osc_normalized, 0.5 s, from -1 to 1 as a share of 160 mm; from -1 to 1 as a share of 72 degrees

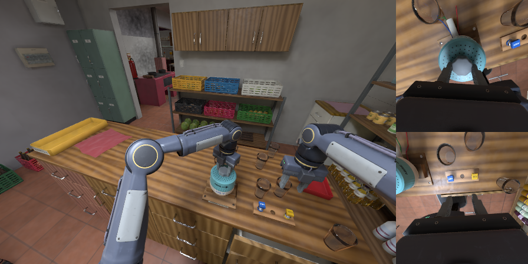R 404 -287 236, 0 0 -100, -17 -99 0, 47. L 502 -52 173, 0 1 -100, -60 -80 0, 46. Base. Camera 61 11 665, 83 11 -54, 13 -99 0

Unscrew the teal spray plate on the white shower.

[0.000, 0.000, 0.000, 0.000, 0.000, 0.000, 0.14, -0.001, -0.001, 0.007, 0.000, 0.000, 0.319, 0.34, 0.000, 0.000, 0.000]
